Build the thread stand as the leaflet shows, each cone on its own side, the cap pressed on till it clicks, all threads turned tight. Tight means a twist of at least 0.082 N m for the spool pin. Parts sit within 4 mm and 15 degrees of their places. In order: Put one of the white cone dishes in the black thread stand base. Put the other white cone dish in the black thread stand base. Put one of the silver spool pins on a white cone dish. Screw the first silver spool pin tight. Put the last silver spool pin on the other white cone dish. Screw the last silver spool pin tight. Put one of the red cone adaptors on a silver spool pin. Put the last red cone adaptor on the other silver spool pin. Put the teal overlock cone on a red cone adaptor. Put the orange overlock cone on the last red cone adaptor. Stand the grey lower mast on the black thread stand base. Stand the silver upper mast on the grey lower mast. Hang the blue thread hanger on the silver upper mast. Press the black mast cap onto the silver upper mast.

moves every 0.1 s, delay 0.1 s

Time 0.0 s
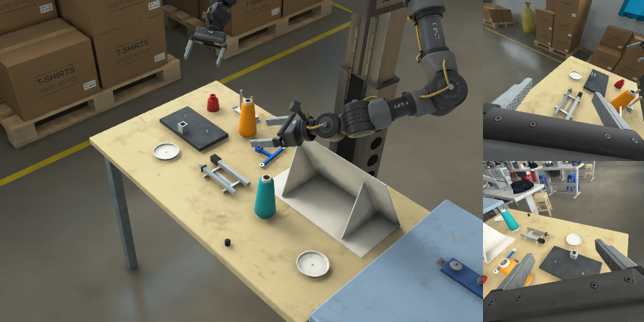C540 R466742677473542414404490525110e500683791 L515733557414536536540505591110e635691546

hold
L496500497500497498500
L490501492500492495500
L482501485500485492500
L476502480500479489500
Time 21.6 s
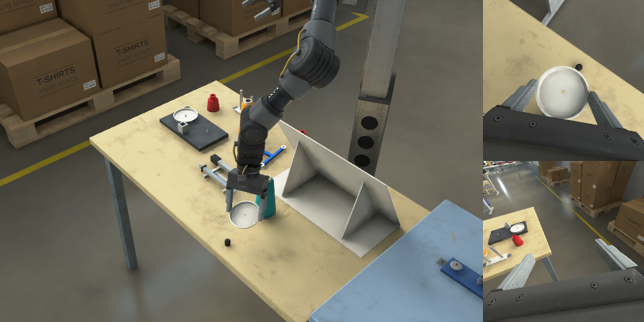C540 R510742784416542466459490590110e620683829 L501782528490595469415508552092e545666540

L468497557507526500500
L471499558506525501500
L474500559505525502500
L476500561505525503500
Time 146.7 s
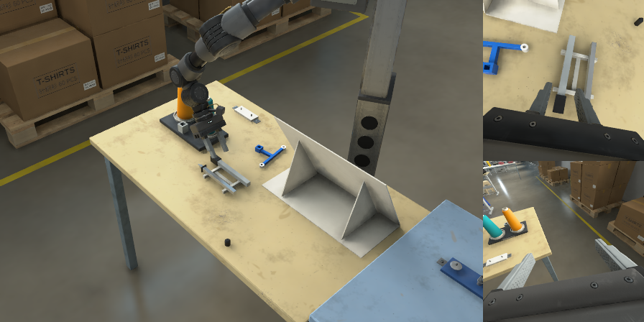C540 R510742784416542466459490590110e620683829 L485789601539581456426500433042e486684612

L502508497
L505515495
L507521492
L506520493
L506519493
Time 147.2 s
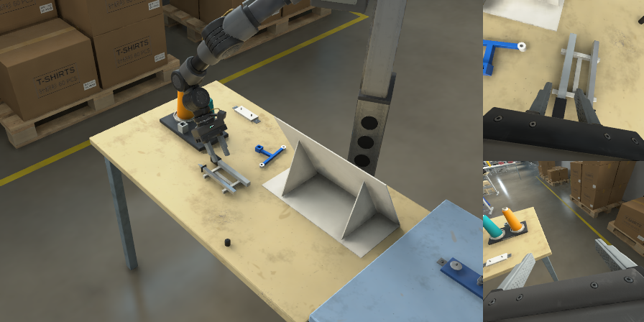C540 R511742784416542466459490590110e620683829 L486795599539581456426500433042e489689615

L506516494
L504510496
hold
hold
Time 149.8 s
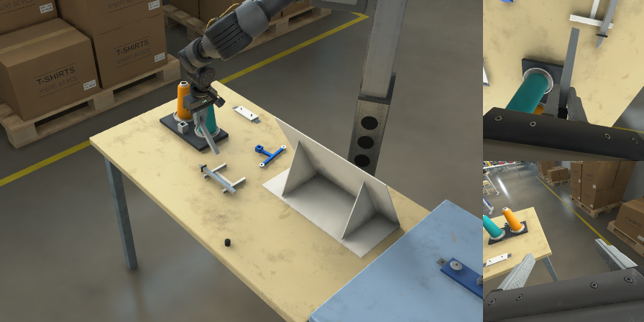C540 R510742784416542466458490590110e620683829 L464770626489598519422503437015e496663569

L476479531519499518500
L478480529519498518500
L478480529519497518500
L480480528519497518500
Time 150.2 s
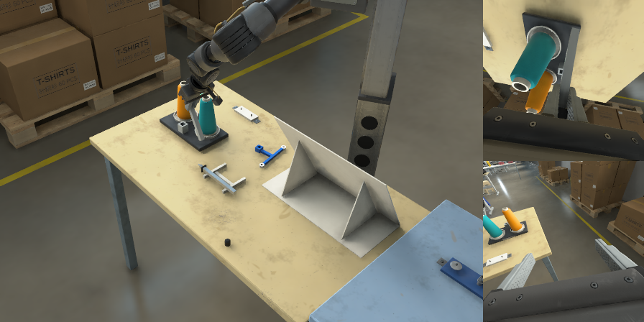C540 R510742784416542466458490590110e620683829 L455762638467585542423501436015e501665564

L481483527519497518500
L484488524517498516500
L489499516512498511500
L494508510507499507500
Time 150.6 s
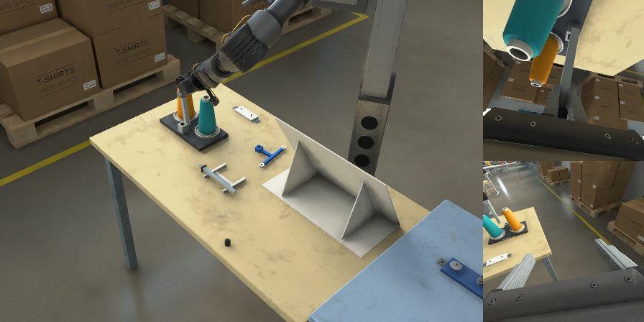C540 R511742784416542466458490590110e620683829 L449756647450566556425500434015e504670563

L498510504
hold
hold
L500500499501500500500
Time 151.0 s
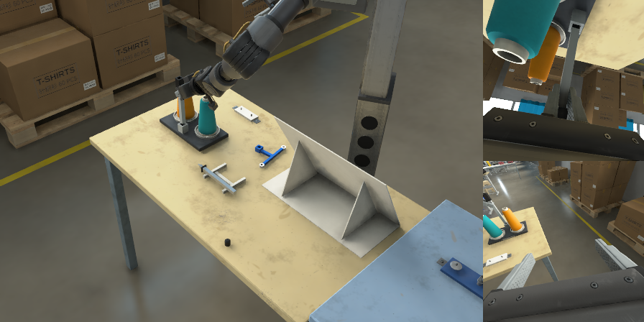C540 R510742784416542466458490590110e620683829 L447758650446559560426500433015e505675566

hold
hold
hold
L500501500
L499503500
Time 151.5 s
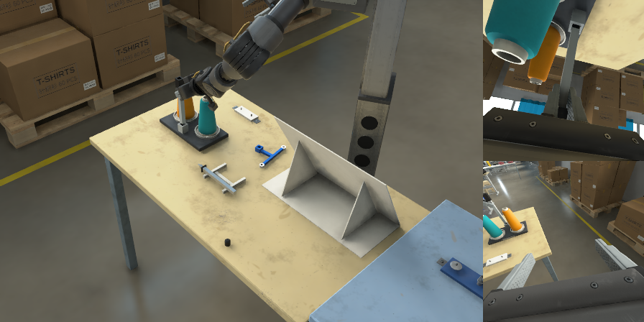C540 R510742784416542466458490590110e620683829 L447758650446559560426500433015e505675566

L499505501
L500506501
L501506500
L500506499
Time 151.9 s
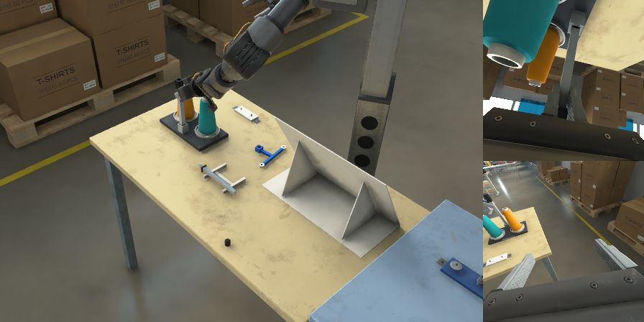C540 R510742784416542466459490590110e620683829 L447760650446559560426500433015e505676567

L500504500
hold
hold
hold
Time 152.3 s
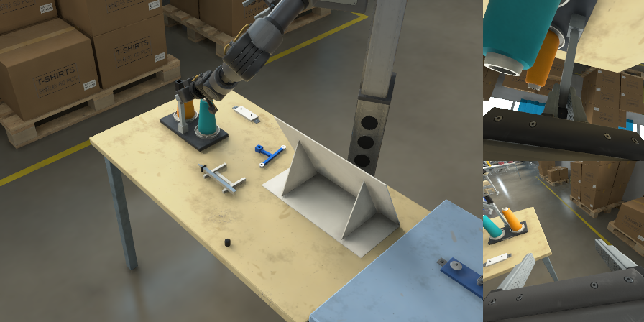C540 R510742784416542466459490590110e620683829 L447762650446559560426500433015e505677567

hold
hold
L501499500
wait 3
L500507500
L500513500
L500518500
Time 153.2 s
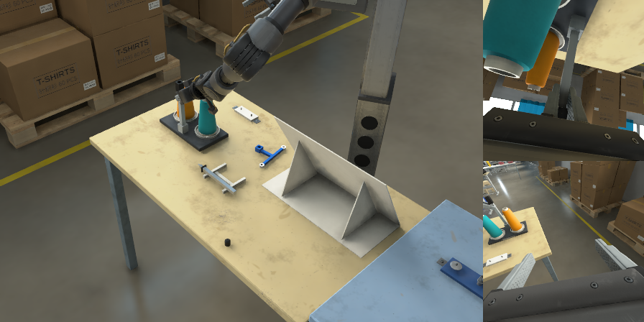C540 R511742784416542466459490590110e620683829 L447764650446559560426500433015e505679568

L500516500e498509509
L500511500
L500504500500500500527
hold
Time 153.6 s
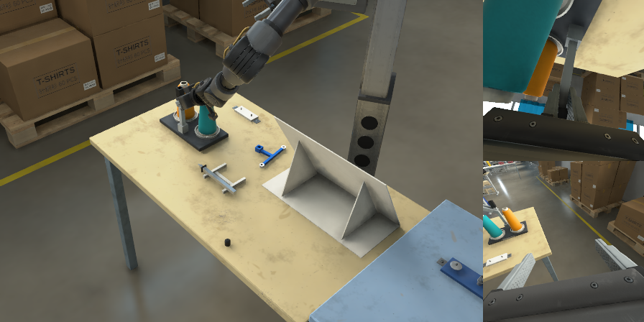C540 R511742784416542466458490590110e620683829 L447768650446559560426500433021e505681571

hold
hold
hold
hold
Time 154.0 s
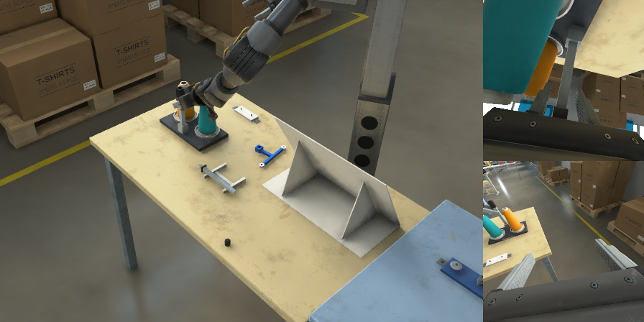C540 R510742784416542466459490590110e620683829 L447769650446559560426501433042e505681571

L501499499
L506492494
L511484487499500500500
L518473477498500499500
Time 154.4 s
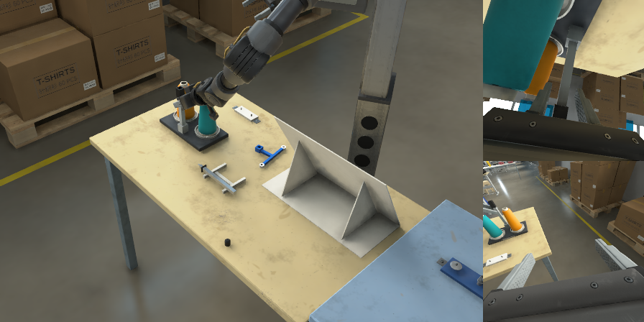C540 R510742784416542466458490590110e620683829 L449766648446559560426500433042e506679567

L522467469497500497500
L525467461494500494500
L524473457490500490500
L520484454486501486500
